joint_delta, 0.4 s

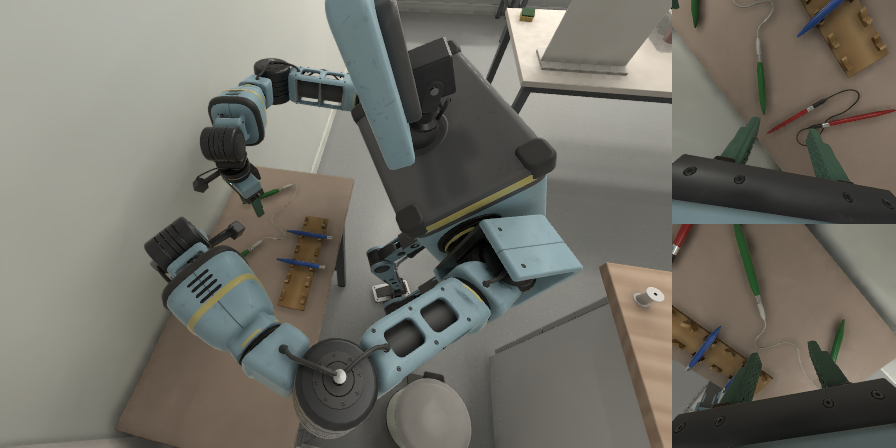R joints 124 31 -82 102 96 -99 -139, 497 -121 123, -1 0 -100, 50 -86 0, 60. L joints 134 25 -95 83 107 -78 72, 581 68 149, 6 -25 -97, -25 94 -25, 60. Torso joints 357. Base. Camera 367 399 750, -10 -54 -84, -97 23 -4

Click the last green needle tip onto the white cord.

done
